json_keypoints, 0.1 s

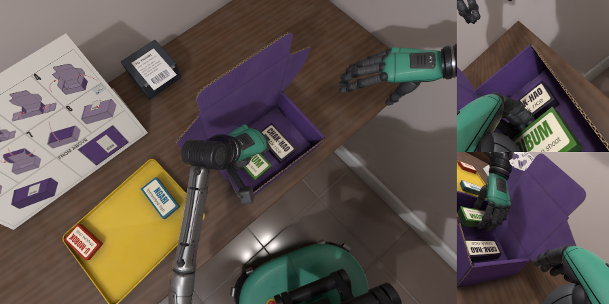R 559 -206 922, 14 23 -96, 49 83 27, 96, tips 15 -13 123, 21 106 124, 4 107 126, -12 107 122, -28 102 104. L 538 77 814, -1 0 -100, -29 96 0, 50, tips 15 -12 124, 21 -77 125, 4 -76 125, -13 -75 122, -28 -74 109. Base. Camera 375 174 1449, 30 -7 -95, -34 -94 -3
{"right": {"points": [542.3, -233.1, 1037.9, 530.3, -254.0, 906.8, 587.2, -157.7, 937.5], "thumb": [14.9, -12.5, 122.9], "index": [20.8, 106.3, 123.8], "middle": [3.8, 106.8, 125.6], "ring": [-12.2, 107.3, 121.7], "little": [-27.7, 101.5, 103.8]}, "left": {"points": [539.2, 77.4, 933.9, 528.3, 110.9, 814.0, 548.3, 43.9, 813.8], "thumb": [15.4, -11.9, 124.5], "index": [20.6, -77.2, 125.5], "middle": [3.8, -76.4, 125.3], "ring": [-12.7, -75.5, 121.7], "little": [-27.9, -74.2, 109.1]}, "base": [0.0, 0.0, 0.000]}

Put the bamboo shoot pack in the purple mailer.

{"right": {"points": [542.1, -233.1, 1038.1, 530.1, -254.0, 907.0, 587.0, -157.7, 937.8], "thumb": [15.2, -12.1, 123.1], "index": [21.2, 106.8, 123.7], "middle": [4.0, 107.5, 125.4], "little": [-28.3, 103.8, 102.5]}, "left": {"points": [537.7, 77.9, 904.9, 529.5, 104.2, 784.8, 545.5, 51.1, 784.9], "thumb": [14.3, -37.1, 120.5], "index": [20.2, -64.2, 123.5], "middle": [4.7, -69.4, 124.1], "ring": [-12.3, -72.0, 121.1], "little": [-27.7, -73.3, 109.1]}, "base": [0.0, 0.1, 0.000]}
